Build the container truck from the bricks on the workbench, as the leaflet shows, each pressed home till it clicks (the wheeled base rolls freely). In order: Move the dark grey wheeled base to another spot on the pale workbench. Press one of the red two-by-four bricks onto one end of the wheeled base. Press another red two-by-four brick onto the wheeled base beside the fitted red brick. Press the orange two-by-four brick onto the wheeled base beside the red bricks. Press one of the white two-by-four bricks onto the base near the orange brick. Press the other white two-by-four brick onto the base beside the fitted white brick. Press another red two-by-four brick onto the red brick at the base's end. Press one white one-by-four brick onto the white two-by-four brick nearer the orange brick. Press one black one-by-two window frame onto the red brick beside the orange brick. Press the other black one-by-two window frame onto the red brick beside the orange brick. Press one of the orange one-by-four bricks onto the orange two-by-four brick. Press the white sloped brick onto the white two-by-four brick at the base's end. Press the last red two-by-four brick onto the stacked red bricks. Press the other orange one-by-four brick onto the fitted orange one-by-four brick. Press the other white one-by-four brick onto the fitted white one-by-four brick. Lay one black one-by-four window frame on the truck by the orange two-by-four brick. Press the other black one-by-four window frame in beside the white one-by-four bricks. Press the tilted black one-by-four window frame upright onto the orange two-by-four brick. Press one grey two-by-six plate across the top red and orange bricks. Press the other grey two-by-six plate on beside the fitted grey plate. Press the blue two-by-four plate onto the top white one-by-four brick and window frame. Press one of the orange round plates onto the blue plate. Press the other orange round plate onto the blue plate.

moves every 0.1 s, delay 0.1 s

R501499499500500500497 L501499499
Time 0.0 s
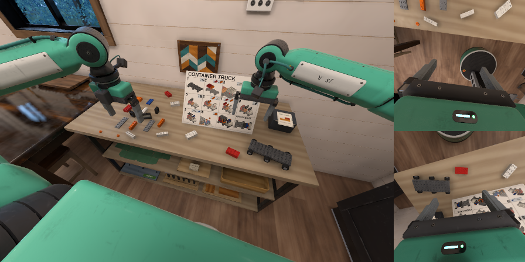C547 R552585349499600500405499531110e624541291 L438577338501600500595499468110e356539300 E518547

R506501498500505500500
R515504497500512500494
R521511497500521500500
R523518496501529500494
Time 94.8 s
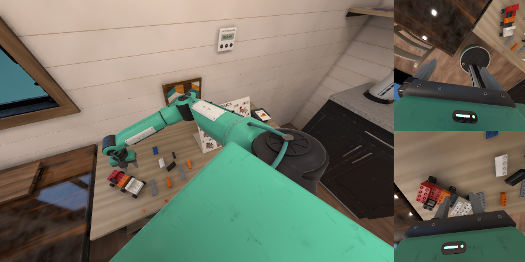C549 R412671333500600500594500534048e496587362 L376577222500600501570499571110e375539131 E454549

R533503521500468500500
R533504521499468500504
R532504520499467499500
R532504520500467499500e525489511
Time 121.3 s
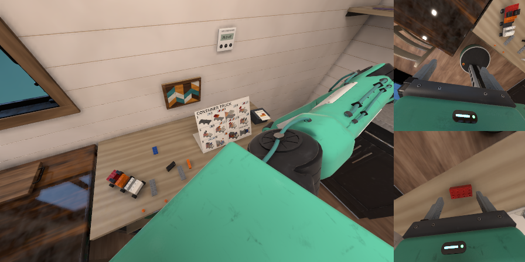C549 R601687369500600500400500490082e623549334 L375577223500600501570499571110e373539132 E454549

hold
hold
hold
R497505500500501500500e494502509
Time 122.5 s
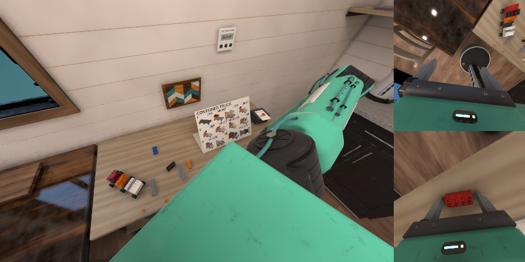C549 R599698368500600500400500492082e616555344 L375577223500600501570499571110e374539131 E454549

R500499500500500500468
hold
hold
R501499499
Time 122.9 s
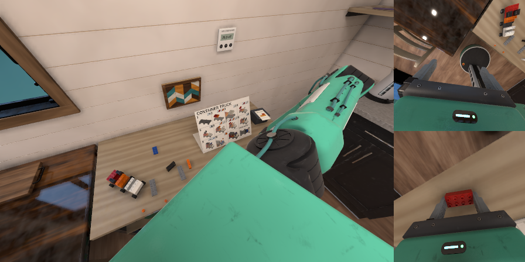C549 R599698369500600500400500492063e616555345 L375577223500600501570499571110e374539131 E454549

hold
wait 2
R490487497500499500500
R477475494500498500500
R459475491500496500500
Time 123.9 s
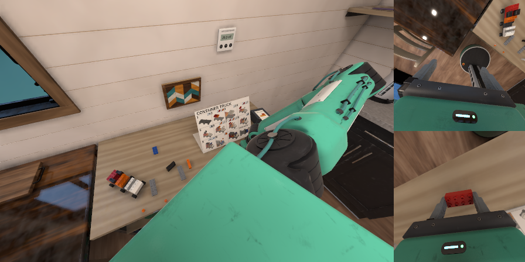C549 R576687364500600500402500482063e617552343 L375577223500600501570499571110e373539132 E454549

R437492487500491500500
R435493487500491500500
R435493487500491501500
R437493487500490501500
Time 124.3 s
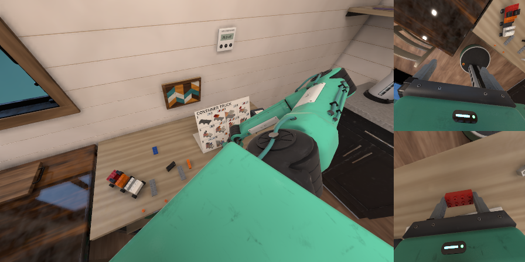C549 R548683359500600500405500469063e610560351 L375577223500600501570499571110e374539131 E454549

R437493486500490500500e462522528
R437493486500490500500
R437493487500490500500
R436493486500490500500
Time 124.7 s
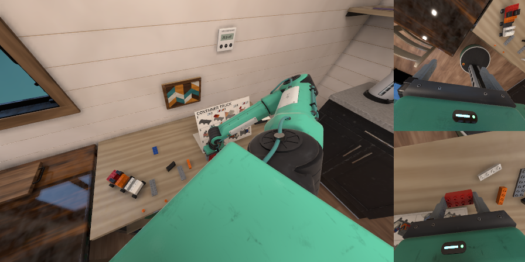C549 R521680353500600500410500455063e594570362 L375577223500600501570499571110e374539131 E454549

R437493487500490501500
R437493487500489501500
R436493487500489500500
R437493486501490500500e436512512
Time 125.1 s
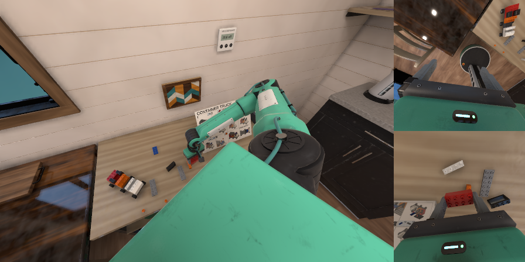C549 R493678348500600500419500442063e571579371 L376577223500600501570499571110e374539131 E454549

R437492486501490501500
R438492487500490501500
R437492487500490500500
R438493487500490500500
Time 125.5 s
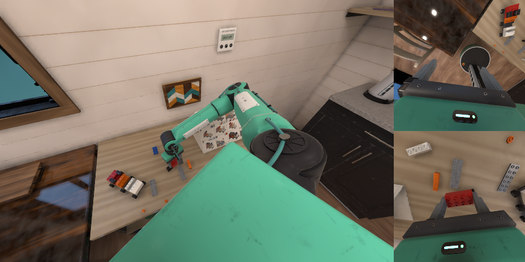C549 R466675342500600500429500430063e545584375 L376577222500600501570499571110e374539131 E454549

R438493487500490500500
R438492487500490501500
R438492487501490501500
R437492487501491501500
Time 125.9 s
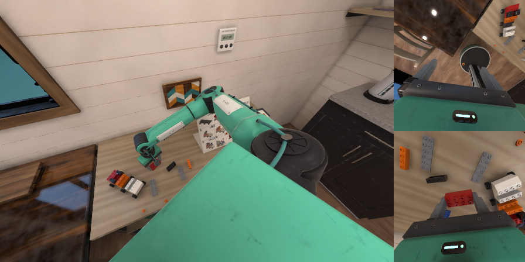C549 R438672336501600500440500420063e518586371 L376577222500600501570499571110e375539131 E454549

R438492487500491500500
R439493488500492500500
R439494488501492501500
R440497488501492501500
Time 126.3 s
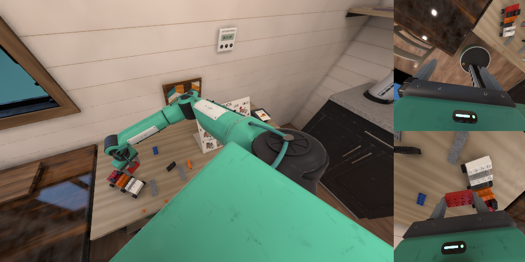C549 R410669331501600500452501412063e493587361 L376577222500600501570499571110e375539131 E454549

R443499488500493501500
R455504491500495501500
R471508495501497501500
R486506498
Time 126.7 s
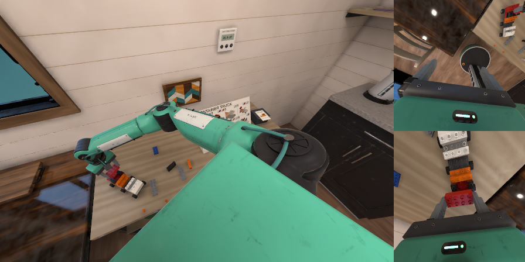C549 R386669326501600500461500408063e473588345 L376577222500600501570499571110e375539131 E454549

hold
hold
hold
hold
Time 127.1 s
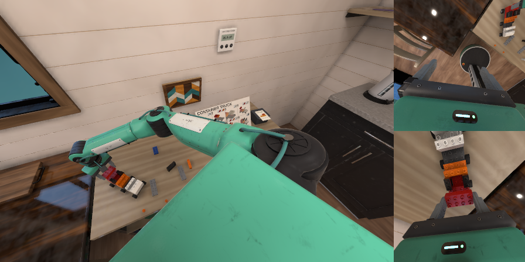C549 R382671325500600501462501407063e470589340 L376577223500600501570499571110e375539131 E454549

hold
R502499501
hold
hold
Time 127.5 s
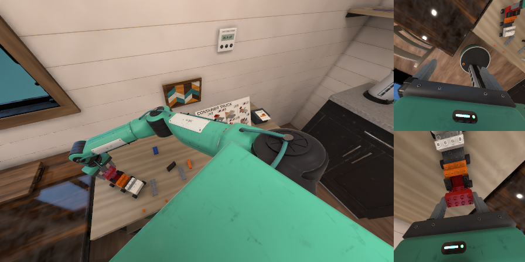C549 R382671325500600501462501407063e470589341 L376577222500600501570499571110e375539131 E454549

R502499500
hold
hold
R500501500499499500500
R499503500
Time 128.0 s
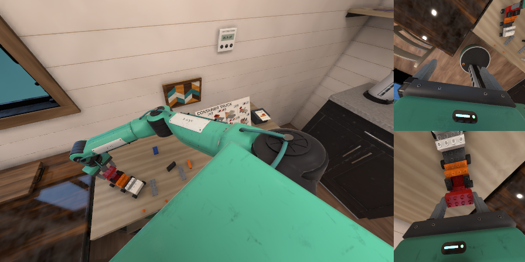C549 R382671326500600501462501407063e470589341 L376577222500600501570499571110e375539131 E454549

R499505500
R500506501
R502508500
R502509500
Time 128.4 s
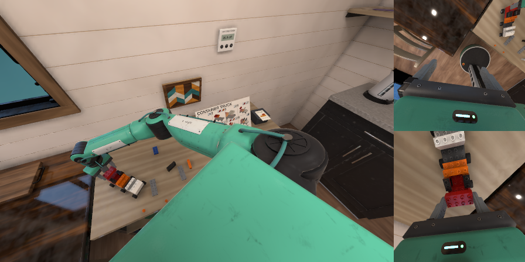C549 R382674326501600500463500407063e469590339 L376577222500600501570499571110e375539131 E454549

R503509499
R503507498
R503505499
R502504500
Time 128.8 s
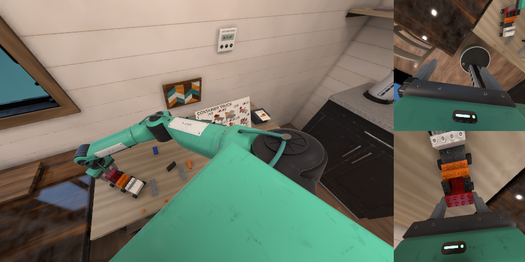C549 R382678325501600500463500407063e469593338 L376577222500600501570499571110e375539131 E454549

R501507500
R501511500
R502515499
R503518499
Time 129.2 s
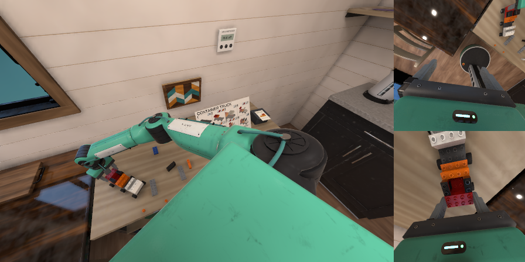C549 R381680326500600500463500407063e468594337 L376577223500600501570499571110e374539132 E454549

R503516499
hold
hold
hold
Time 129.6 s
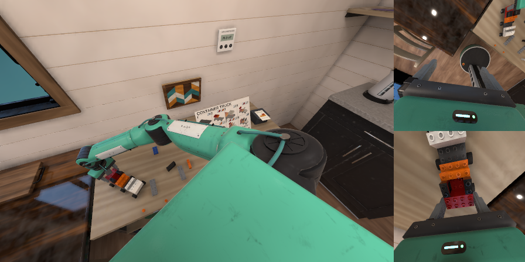C549 R381682326500600500463500407064e468595335 L376577223500600501570499571110e374539132 E454549

hold
hold
hold
R503504499
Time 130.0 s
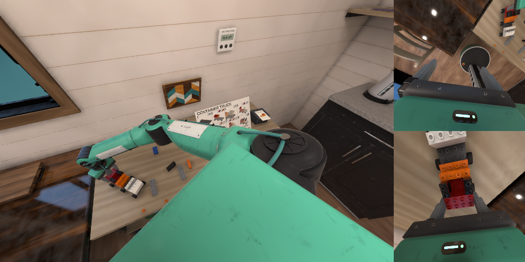C549 R381682326500600500463500407063e468595336 L376577223500600501570499571110e374539132 E454549

R503500499500500499510
R502499499
hold
hold
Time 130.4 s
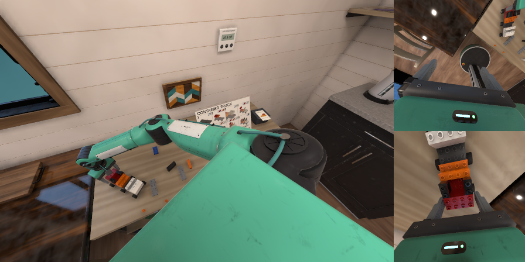C549 R382682325501600500463500407073e469595335 L376577223500600501570499571110e375539131 E454549

R503495500
R502483500
R505470502500502500500
R524471506500512501500
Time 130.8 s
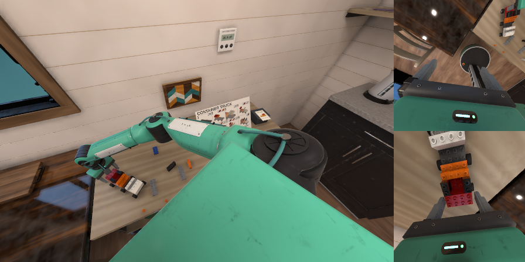C549 R382678325501600500462500407073e469593337 L376577223500600501570499571110e375539131 E454549

R546480511500523501503
R556490513499529500500
R557496513499532500500
R553500512499532500500
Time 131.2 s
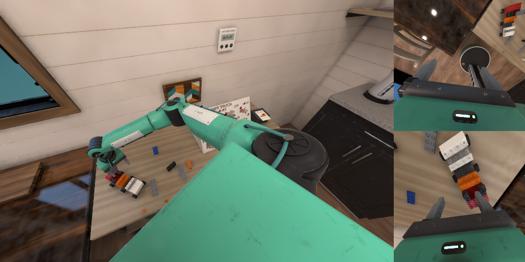C549 R403670330500600500429500430076e488588357 L376577222500600501570499571110e374539131 E454549

R550502511500532500503
R548503510500532500500
R547503510500532500500
R546503511499532500500
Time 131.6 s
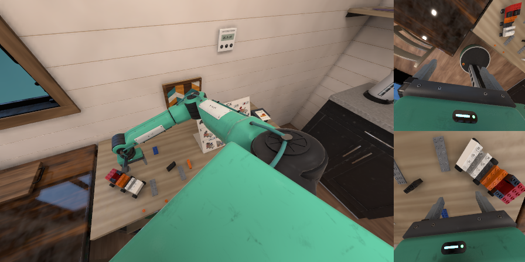C549 R421671335500600500406500465079e503589365 L376577222500600501570499571110e375539131 E454549

R545503511499532500504
R544503510500531500500
R544504509500531500500
R544503510500532500500
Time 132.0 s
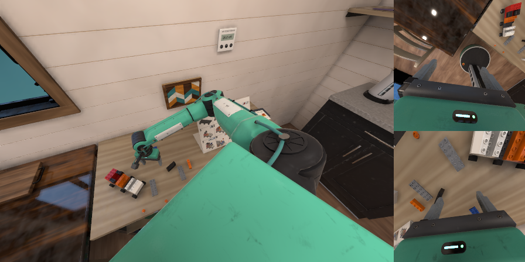C549 R440672339500600500401500512083e521590371 L376577222500600501570499571110e374539131 E454549

R545503511500532500500
R545504511500531500500
R547506510500531500500
R548507511500532500500
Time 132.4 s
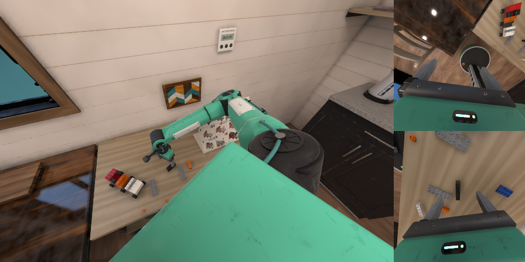C549 R459674344499600500418500557083e541591372 L376577222500600501570499571110e374539131 E454549

R550509511500532500500
R551514511500530500500
R550519511500528500500e541495493
R536524508500521500500e526499494
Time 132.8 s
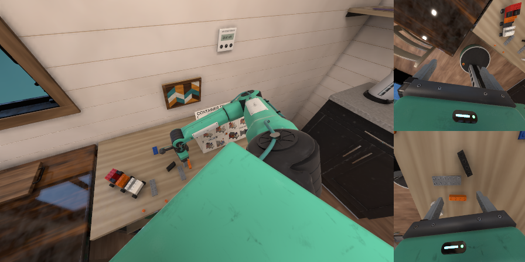C549 R481679349500600500452500588083e562590371 L376577222500600501570499571110e374539131 E454549

R522524505500512500500e512504495
R510515502500505500500
R503505500
R501500499
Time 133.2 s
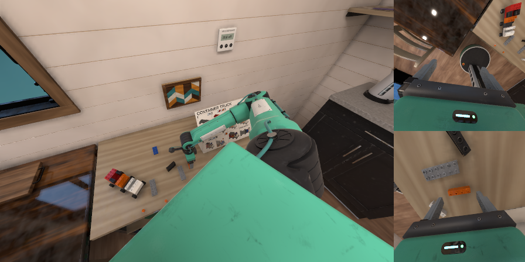C549 R489687351499600500468500595083e570590368 L376577223500600501570499571110e374539131 E454549

hold
hold
hold
R501511500
R501521500
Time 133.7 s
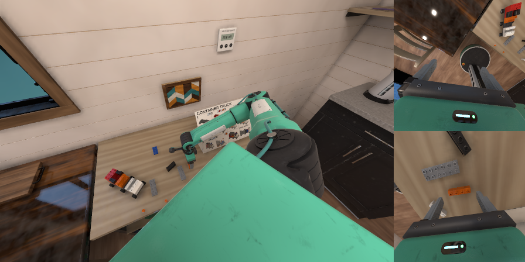C549 R489689351500600500467500595083e569591368 L376577222500600501570499571110e374539131 E454549

R501522500
R501517500
R501510500
hold
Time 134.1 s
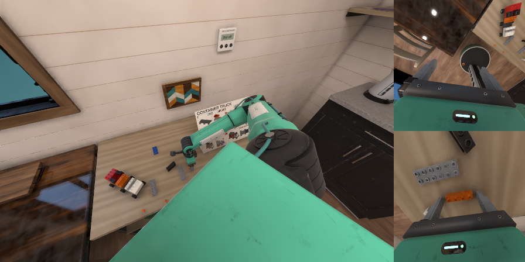C549 R489697351500600500467500595083e568595367 L376577222500600501570499571110e374539131 E454549

hold
R501499499500500500466
R501499499
hold
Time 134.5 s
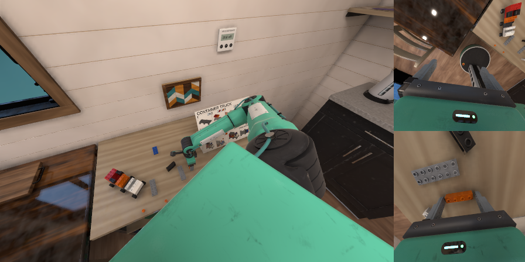C549 R489697351500600500467500595063e567595367 L376577222500600501570499571110e374539131 E454549

hold
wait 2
R495484498500501500500
R488468496500503500500
R473463491500506500500
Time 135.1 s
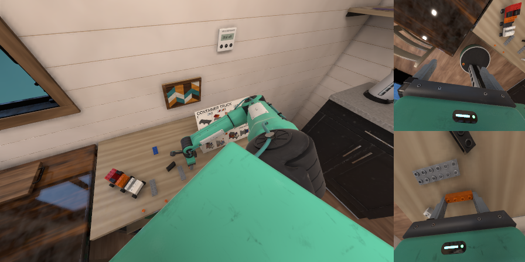C549 R488695351500600500468500595063e567594367 L376577222500600501570499571110e374539131 E454549

R458467485500509500500e466503507
R447473482500511500500e453508506
R445480481500512500500
R443484480500513500500
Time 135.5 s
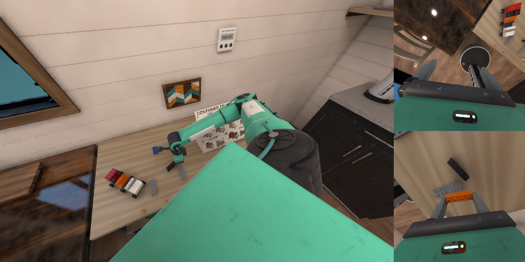C549 R472680345500600500480500598063e556594370 L376577223500600501570499571110e374539131 E454549

R443486479501514500500
R443488480501514500500
R443489480500514501500
R443490480500514501500
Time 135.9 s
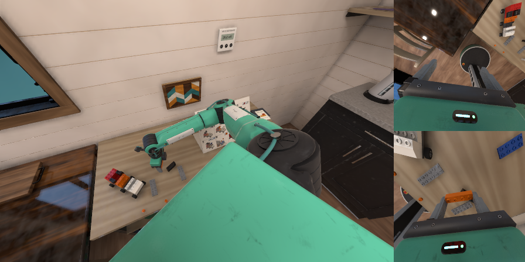C549 R447675337501600500500500600063e532601368 L376577222500600501570499571110e374539131 E454549

R443490479500513501500
R443490480501513501500e443502479
R443491480501513501500e443499476
R444493480500512501500
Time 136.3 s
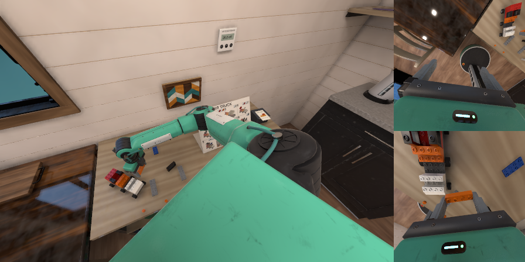C549 R422671328501600500521500598063e508604360 L376577222500600501570499571110e375539131 E454549

R448496482500510501500
R459502486501507501500
R473507491501504501500
R488505496
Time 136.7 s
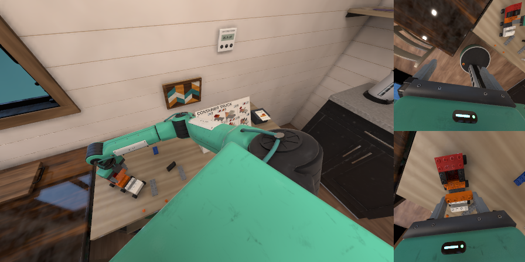C549 R400670321501600500535500594063e487604349 L376577222500600501570499571110e375539131 E454549

R498501500
hold
hold
R503501501499500500500
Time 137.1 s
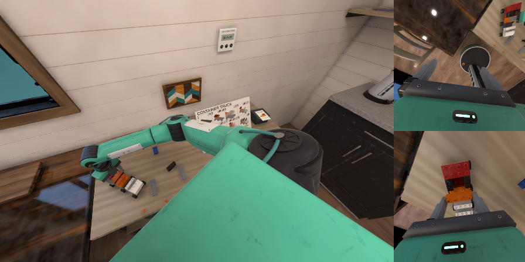C549 R396671320500600500537500593063e484604346 L376577223500600501570499571110e375539131 E454549

R504502502
R503504502499500501500
R502506501
R502509500
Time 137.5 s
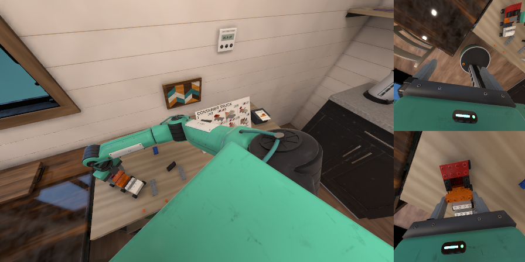C549 R396673320500600499536501593063e485605346 L376577222500600501570499571110e375539131 E454549

R502510500
R500509500
R499506500
R500505500
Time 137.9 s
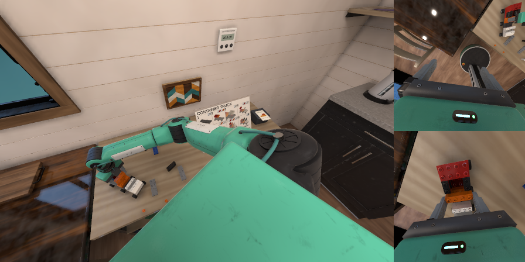C549 R396677320500600499537501593063e485606345 L376577222500600501570499571110e375539131 E454549

R501505500
R501507500
R502509500
R503512500500500499500
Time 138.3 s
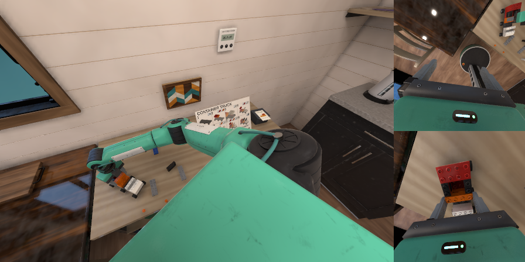C549 R395679321499600499536501593063e484607344 L376577223500600501570499571110e375539131 E454549

R503513500
hold
hold
hold
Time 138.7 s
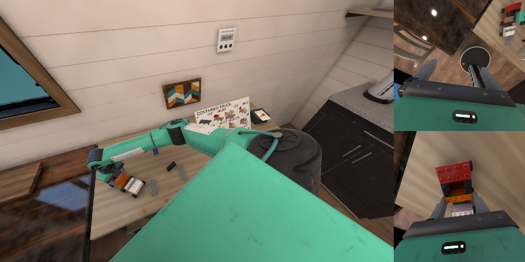C549 R395680321499600499536501593063e483608344 L376577223500600501570499571110e374539132 E454549

hold
R504506499
R504501499500500499510
R503499500
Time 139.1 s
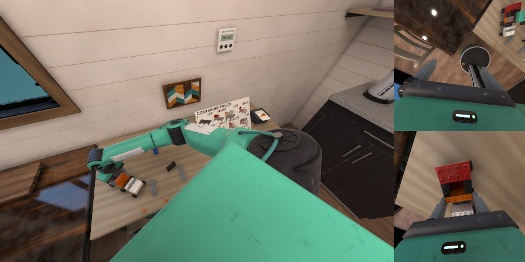C549 R395680321499600499536501593063e484607344 L376577223500600501570499571110e374539132 E454549

hold
hold
R502496499
R501484500
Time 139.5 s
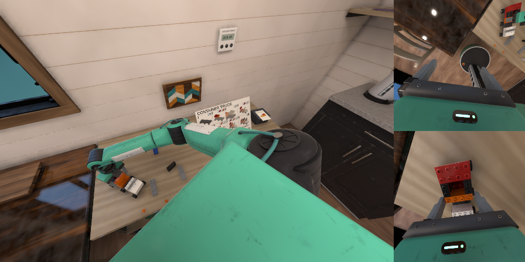C549 R396680320500600499537501593073e485607344 L376577222500600501570499571110e375539131 E454549

R505473501500501501503
R527477504500503501500
R552488508500504500504
R565497509499505500500
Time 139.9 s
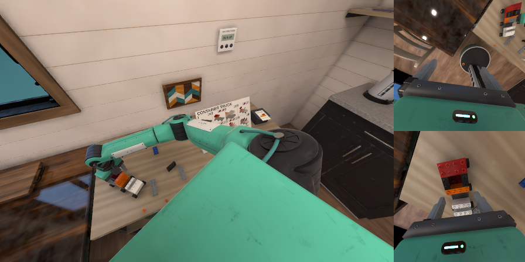C549 R401672321499600499538501592073e490605349 L376577223501600501570499571110e375539131 E454549

R567501509499505500506
R567505509500506499500
R564507508500506499500
R564509508499506499500
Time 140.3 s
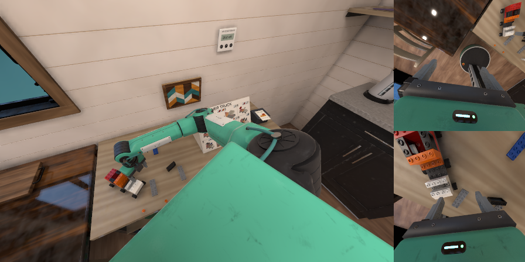C549 R428672325499600500545501589079e513606361 L376577222500600501570499571110e374539131 E454549

R564508509500506499505
R562507509500506499500
R562508508500506500500
R562508508500507500500
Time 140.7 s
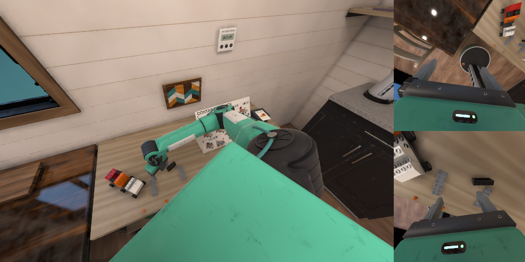C549 R458676329500600500554501584084e545605366 L376577222500600501570499571110e374539131 E454549

R561508508500506499500
R562509509500506499500
R561510508500506500500
R560512508500505500500
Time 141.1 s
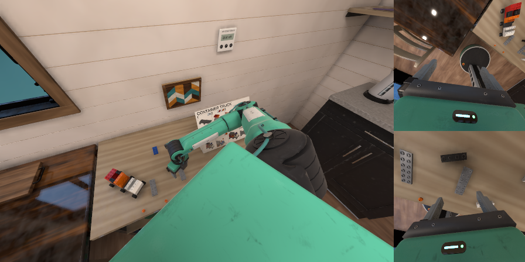C549 R484679333500600500562500578084e570598365 L376577222500600501570499571110e374539131 E454549

R557514507500504499500
R545515506500503499500
R531515504500502500500
R516510502
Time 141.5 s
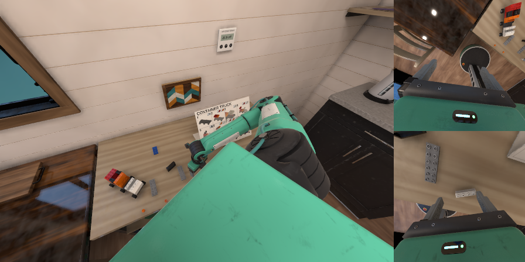C549 R504685335500600500566500575084e583592362 L376577223500600501570499571110e374539131 E454549

hold
hold
hold
hold
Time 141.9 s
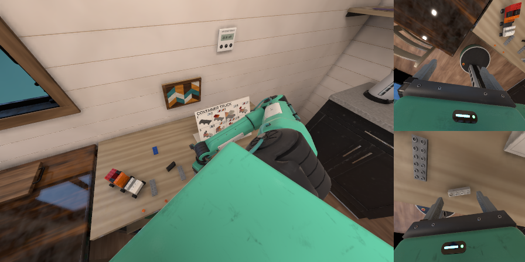C549 R508688336500600500567500574084e586591361 L375577223500600501570499571110e374539131 E454549

hold
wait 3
R500511499
R500521500500501500500e493509501
R501522500
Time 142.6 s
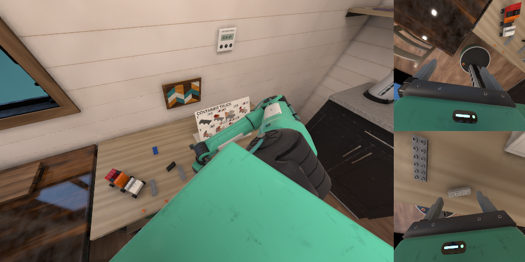C549 R507689336500600500567500574084e586592361 L376577223500600501570499571110e374539131 E454549

R500517500
R501510499
hold
hold
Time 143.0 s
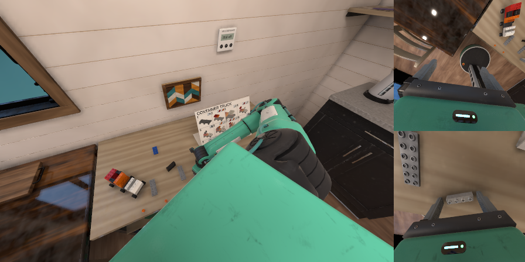C549 R507697336500600500568500574084e583595361 L376577223500600501570499571110e374539131 E454549

R501499500500500500466
hold
hold
hold
